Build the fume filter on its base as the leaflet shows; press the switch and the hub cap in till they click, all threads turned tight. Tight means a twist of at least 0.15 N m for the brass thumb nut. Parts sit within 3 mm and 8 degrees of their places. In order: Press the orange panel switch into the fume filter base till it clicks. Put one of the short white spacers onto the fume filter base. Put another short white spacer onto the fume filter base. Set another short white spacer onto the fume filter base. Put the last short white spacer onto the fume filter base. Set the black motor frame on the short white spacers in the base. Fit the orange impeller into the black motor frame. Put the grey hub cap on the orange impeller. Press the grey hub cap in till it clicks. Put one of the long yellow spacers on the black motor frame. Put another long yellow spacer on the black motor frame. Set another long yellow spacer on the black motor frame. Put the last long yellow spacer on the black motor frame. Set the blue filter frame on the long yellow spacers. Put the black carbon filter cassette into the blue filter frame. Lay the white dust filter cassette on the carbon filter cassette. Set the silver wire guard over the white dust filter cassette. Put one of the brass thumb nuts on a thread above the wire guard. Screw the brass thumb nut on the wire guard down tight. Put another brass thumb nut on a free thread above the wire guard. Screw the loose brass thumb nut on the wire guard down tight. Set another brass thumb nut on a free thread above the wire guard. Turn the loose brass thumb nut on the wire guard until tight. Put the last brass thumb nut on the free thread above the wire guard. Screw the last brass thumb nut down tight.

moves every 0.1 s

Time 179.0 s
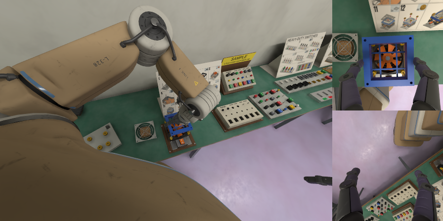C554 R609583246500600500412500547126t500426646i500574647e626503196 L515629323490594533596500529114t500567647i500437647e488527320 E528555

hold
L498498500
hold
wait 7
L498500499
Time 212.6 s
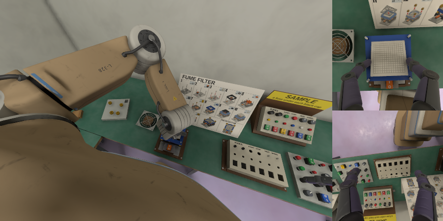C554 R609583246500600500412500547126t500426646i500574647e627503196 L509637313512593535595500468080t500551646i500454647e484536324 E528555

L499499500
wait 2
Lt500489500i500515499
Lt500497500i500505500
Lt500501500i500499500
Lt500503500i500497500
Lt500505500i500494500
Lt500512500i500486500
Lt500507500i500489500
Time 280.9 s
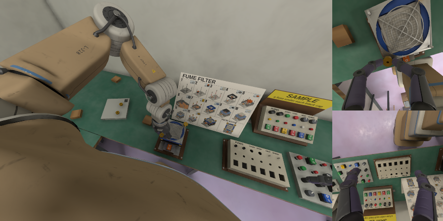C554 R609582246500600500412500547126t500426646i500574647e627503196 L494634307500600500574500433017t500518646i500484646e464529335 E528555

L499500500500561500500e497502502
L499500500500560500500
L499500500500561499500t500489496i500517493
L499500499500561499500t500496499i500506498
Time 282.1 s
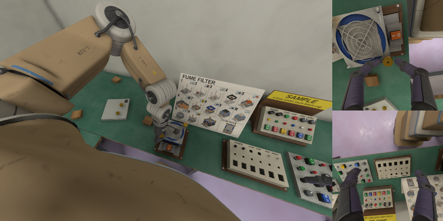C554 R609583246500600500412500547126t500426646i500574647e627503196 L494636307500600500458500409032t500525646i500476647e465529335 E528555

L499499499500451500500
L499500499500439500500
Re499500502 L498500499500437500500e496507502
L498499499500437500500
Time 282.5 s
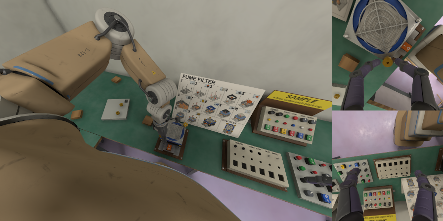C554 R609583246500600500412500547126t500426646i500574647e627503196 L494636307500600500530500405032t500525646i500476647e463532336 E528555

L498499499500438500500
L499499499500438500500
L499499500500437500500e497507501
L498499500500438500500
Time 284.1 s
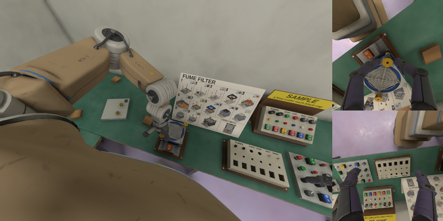C554 R609582246500600500412500547126t500426646i500574647e627503196 L494635307500600500426500567032t500525646i500476647e458541337 E528555

L499499499500438500500e500501500
L499499499499439499500
L499499500500437499500t500495500i500505500e498499501
L498499500500438500500
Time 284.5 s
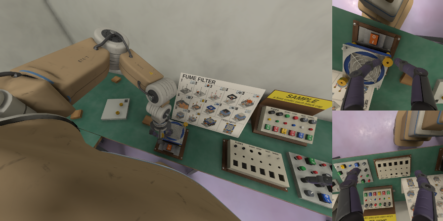C554 R609582246500600500412500547126t500426646i500574647e627503196 L494635307500600500401500486028t500522646i500478647e457542337 E528555

L499498500500441500500t500495500i500505500
L499499499500462500500t500495500i500505500
Lt500498500i500505500
Lt500499500i500501500
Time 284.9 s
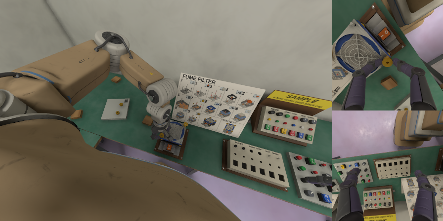C554 R609582246500600500412500547126t500426646i500574647e627503196 L494635307500600500417500444021t500519646i500481647e457543337 E528555

Lt500493497i500510496
L499499500500504500500t500486495i500519492
L499499500500524500500t500482492i500525488e502495500
L499499500500547500500
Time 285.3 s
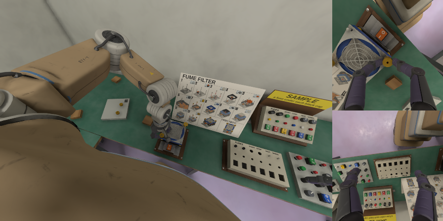C554 R609582246500600500412500547126t500426646i500574647e627503196 L494635307500600500407500464017t500517646i500483646e458542337 E528555

L499498499500559500500i500524489
L499498500500562500500t500483493
L499499500500564499500e502490500
L499498499500562499500
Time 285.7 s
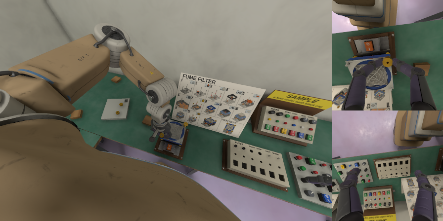C554 R609582246500600500412500547126t500426646i500574647e627503196 L494635307501600500413501549017t500517646i500483646e459539337 E528555

L499498499500562500500
L499499499500563500500
L499499500500562500500
L499498499501562500500e505491499
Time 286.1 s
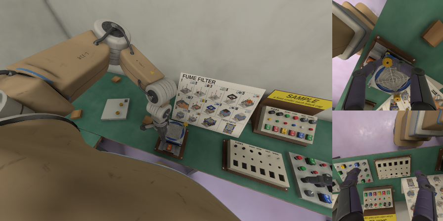C554 R609582246500600500412500547126t500426646i500574647e627503196 L494635307500600500482500598017t500517646i500483646e460537337 E528555

L499498499501561500500
L499499499500563500500
L499499499500562500500
L499498499500562500500e504492499
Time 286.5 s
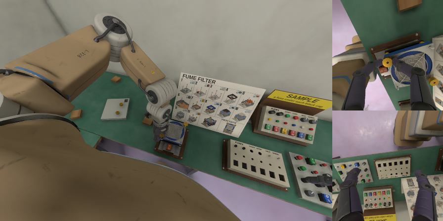C554 R609582245500600500412500547126t500426646i500574647e627503196 L494635307500600500565500576017t500517646i500483646e462534336 E528555

L499499499500562500500
L499499500500563500500
L499498500500563499500e504490498
L498499500500562499500
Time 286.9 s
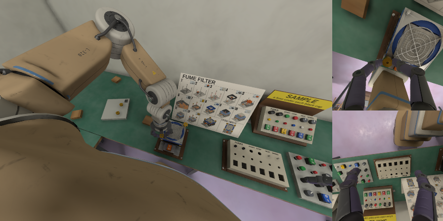C554 R609583245500600500412500547126t500426646i500574647e627503196 L494636307500600500600500497017t500517646i500483646e464531336 E528555

L498499500500562500500e500499500
L498499500501562500500
L498499500500562500500
L498499500500563500500e500499500
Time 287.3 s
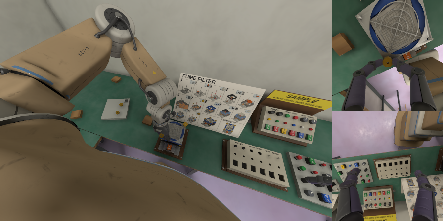C554 R609582246500600500412500547126t500426646i500574647e626503196 L493636307500600500561500421017t500517646i500483646e464530335 E528555

L499499500500562500500e496505502
L498499500500562499500t500487495i500518493
L498499500500563499500t500496498i500507498
L499499500501559500500t500501500i500499500
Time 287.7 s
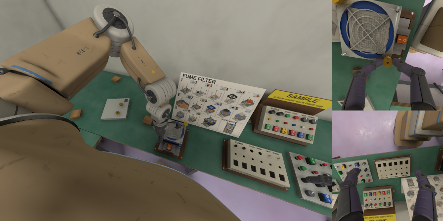C554 R609582246500600500412500547126t500426646i500574647e626503196 L493635307501600500479500402019t500518646i500483646e463530336 E528555

L499499499500538500500t500503500i500497500
L499499499500516500500t500504500i500495500
Lt500505500i500495500
hold
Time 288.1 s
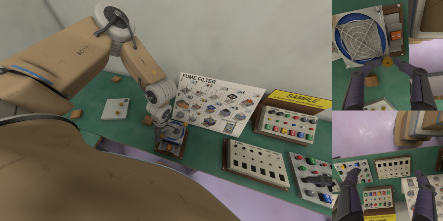C554 R609582246500600500412500547126t500426646i500574647e626503196 L493635307500600500457500410029t500523646i500478646e464529335 E528555

L499499500500496500500
L499498500500475500500
L499498499500453500500e498503501
L498499499500441500500
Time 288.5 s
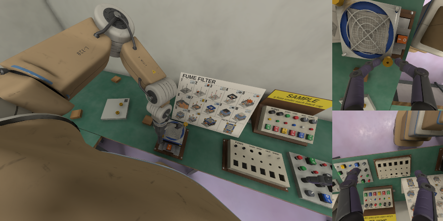C554 R609582246500600500412500547126t500426646i500574647e626503196 L494635307500600500498500400031t500524646i500476646e464530335 E528555

L498499499500437500500
L498499500500437500500
L499498500500437499500e495506502
L499499499500437499500
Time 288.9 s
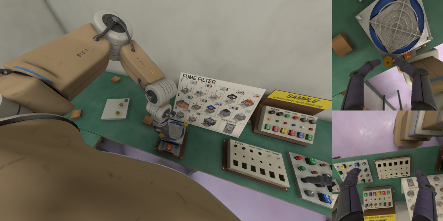C554 R609582246500600500412500547126t500426646i500574647e627503196 L493635307501600500577499436031t500524646i500476646e462533336 E528555

L499499499500437500500
L499499499500438500500
L499499499500437500500e498505501
L499499499500438500500
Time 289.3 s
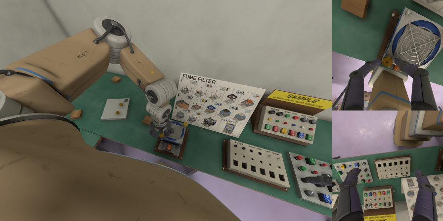C554 R609582245500600500412500547126t500426646i500574647e627503196 L494635307500600500598500520031t500524646i500476646e460536337 E528555

L498499500500438500500
L498499500500438500500
L499499500500437500500
L499499499500439500500e499505500
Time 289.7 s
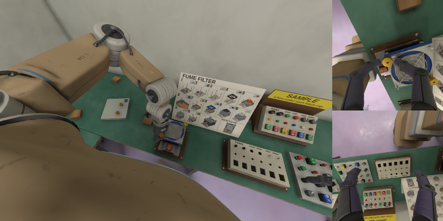C554 R609582246500600500412500547126t500426646i500574647e627503196 L494635307500600500547500588031t500524646i500476646e459539337 E528555

L499499499500438500500
L499499499500438500500
L498499500499437500500
L498499500499437499500e498499500
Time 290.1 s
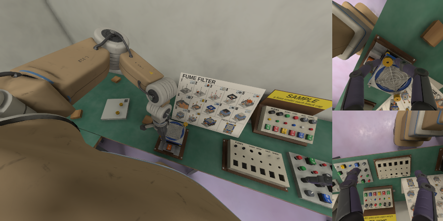C554 R609582246500600500412500547126t500426646i500574647e626503196 L493635307500600500461500592031t500524646i500476646e457542337 E528555

L499499500500438500500e502495500
L499498499500439500500
L499499499500438500500e499503500
L498499499500437500500
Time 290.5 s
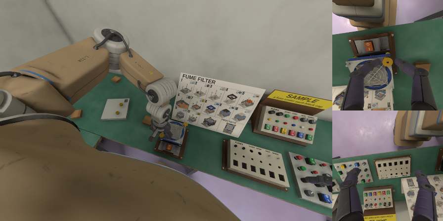C554 R609582246500600500412500547126t500426646i500574647e627503196 L493635307500600500404500529031t500524646i500476646e457541337 E528555

L499499499500437500500t500495500i500504500e502497500
L499499500500438500500e502496500
L499499500500441500500t500495500i500504500
L498499499500462499500t500496500i500504500
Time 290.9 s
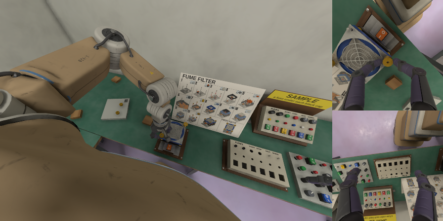C554 R609582246500600500412500547126t500426646i500574647e626503196 L493635307500600500414500449023t500520646i500480646e458541337 E528555

L498499499500484499500t500501500i500504500
Lt500501500i500501500
Lt500493498i500509497
L499499499500505500500t500486495i500517493
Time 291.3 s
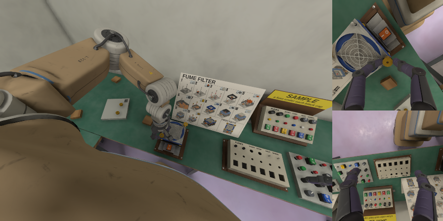C554 R609582246500600500412500547126t500426646i500574647e627503196 L493635307501600500417500444020t500518646i500482646e457542337 E528555

L499499500500525500500i500517493
L499499500500547500500t500487495i500518493e503491500
L499499500500560500500i500518493
L499498500500562500500t500486495i500520492
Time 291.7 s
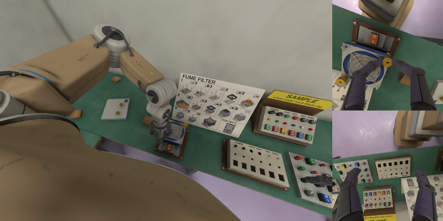C554 R609582246500600500412500547126t500426646i500574647e627503196 L494636307500600500400500495018t500517646i500483646e459540337 E528555

L499498500500563500500t500484493i500523490
L499499500501563500500t500483493i500524489
L499499499501563499500e504492499
L499499499500563499500
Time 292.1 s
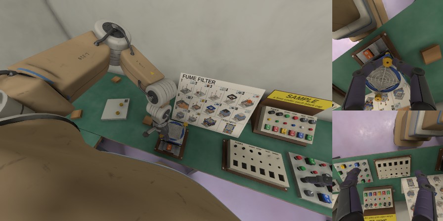C554 R609583246500600500412500547126t500426646i500574647e627503196 L493636307501600500443500582017t500517646i500483646e460538337 E528555

L499498499500562500500
L499498500500562500500
L499499499500563500500e505491499
L499499499501563500500
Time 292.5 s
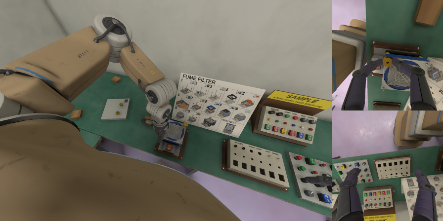C554 R609582245500600500412500547126t500426646i500574647e627503196 L494635307500600500526500596017t500517645i500483646e461534337 E528555

L499498499501563500500
L499499500500563500500
L499499500500563500500e503492499
L498499499500562500500
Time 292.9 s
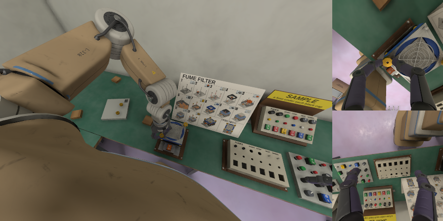C554 R609583246500600500412500547126t500426646i500574647e627503196 L494636307500600500592500540017t500517646i500483646e463532336 E528555

L499499499500563500500
L499499499500563500500e498502501
L498499500500562499500
L498499500500562499500
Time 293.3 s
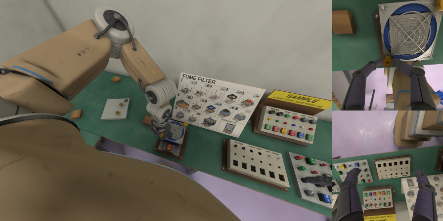C554 R609582246500600500412500547126t500426646i500574647e627503196 L493635307500600500589499454017t500517646i500483646e463531336 E528555

L499499500500563500500e500500500
L499499499501563500500
L498499500500563499500
L498499500500564500500t500487495i500518493
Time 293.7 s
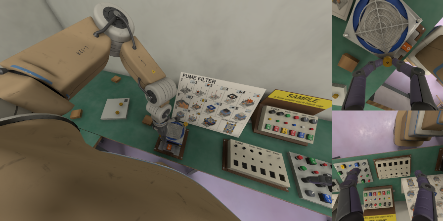C554 R609581246500600500412500547126t500426646i500574647e626502196 L493635307500600500532500405017t500517646i500483646e464529335 E528555

L499499500500563500500t500496498i500506498
L499499500501560500500t500501500i500499500
L499499500500539500500t500503500i500497500
L498499499500515500500t500504500i500495500
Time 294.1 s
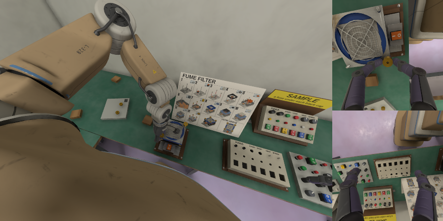C554 R609581246500600500412500547126t500426646i500574647e626502196 L494635307500600500455500411023t500520646i500481646e465527335 E528555

hold
Lt500503500
L499499500500496500500i500498500
L499499500500475500500
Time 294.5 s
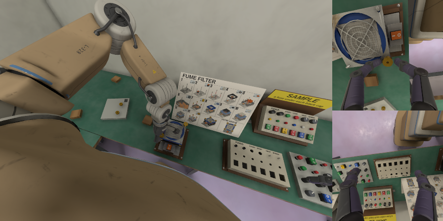C554 R609581246500600500412500547126t500426646i500574647e626502196 L493635307500600500460500408030t500524646i500477646e465527335 E528555

L499499499500453500500t500501500
L499499499500441499500e496506502
L499498500500437500500
L499498500500437500500
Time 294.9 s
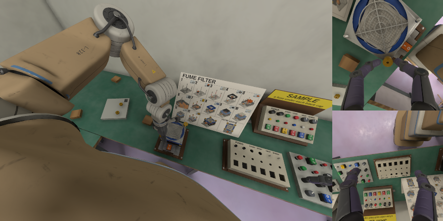C554 R609581246500600500412500547126t500426646i500574647e626503196 L494634307500600500541500409031t500524646i500477646e464530335 E528555

L499499499500438500500
L499499499500439499500
L498499500500438500500e496506502
L498499499500437500500
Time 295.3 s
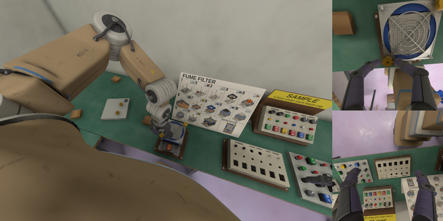C554 R609582246500600500412500547126t500426646i500574647e626503196 L493635307500600500596500473031t500524646i500477646e461533336 E528555

L499499499500438500500
L499499499500437500500
L499499500500437500500e497506501
L498499500500438500500
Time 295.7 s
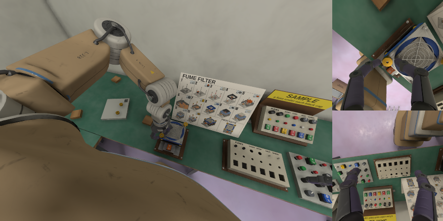C554 R609582246500600500412500547126t500426646i500574647e627503196 L494635307500600500581500558031t500524646i500477646e460536337 E528555

L498499499500438500500
L499499499500438500500e497506501
L499499499500438500500
L499499500500437500500
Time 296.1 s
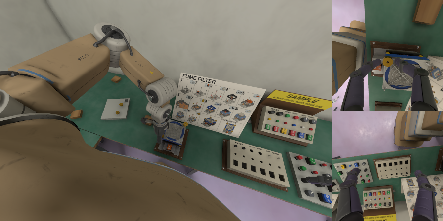C554 R609582246500600500412500547126t500426646i500574647e627503196 L493635307500600500506500600031t500524646i500477646e459539337 E528555

L499499500500437500500e498505500
L499499499500438500500
L499499499500436500500
L498499499500437500500e501498500
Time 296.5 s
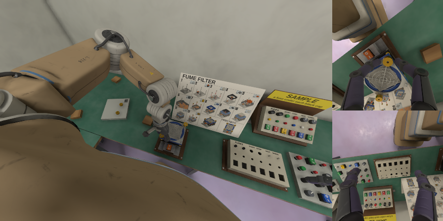C554 R609582246500600500412500547126t500426646i500574647e627503196 L494635307500600500435500576031t500524646i500477646e458542337 E528555

L498499500500437500500
L499499500500438499500e499500500
L499499499500437499500t500495500i500504500
L498499499500438500500
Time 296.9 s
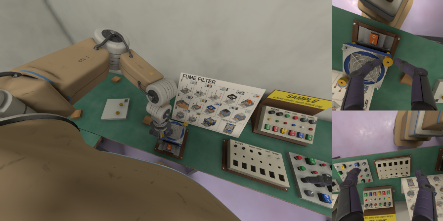C554 R609582246500600500412500547126t500426646i500574647e627503196 L494635307500600500401500486027t500522646i500478646e458542337 E528555

L498499499499441500500e500498500
L499499500500462500500t500496500i500504500
Lt500496500i500504500e503493500
Lt500501500
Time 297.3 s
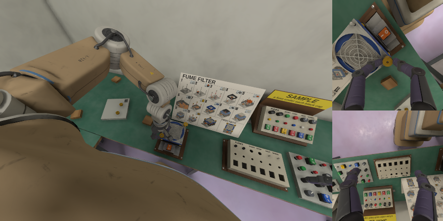C554 R609582246500600500412500547126t500426646i500574647e627503196 L493635307500600500417500445021t500519646i500481647e458541337 E528555

L499499499500500499500t500494498i500508498
Lt500487495i500517493
Lt500481492i500523489
L499499499500504500500i500523489
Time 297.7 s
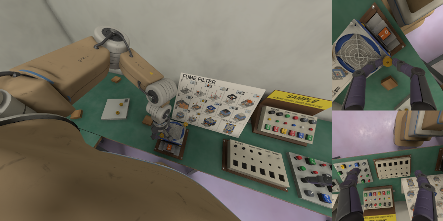C554 R609582246500600500412500547126t500426646i500574647e627503196 L494635307501600500417501445018t500517646i500483646e458541337 E528555

L499498500500525500500i500524489
L499498500500547500500
L499498499500560500500e503491500
L499498499500562500500
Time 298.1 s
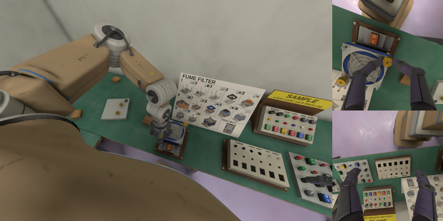C554 R609582246500600500412500547126t500426646i500574647e627503196 L494636307500600500400500507017t500517645i500483646e459539337 E528555

L499499500500563500500
L499499499500562500500
L499498499501563500500e505492499
L499498499501563499500
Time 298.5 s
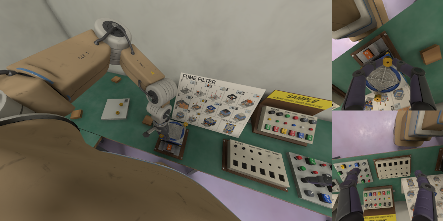C554 R609582245500600500412500547126t500426646i500574647e627503196 L494635307500600500442500581017t500517645i500483646e460536337 E528555

Re500500503 L499499500500564500500e504490499
L499499500500563500500
L499498499500562500500
L498498499500562500500
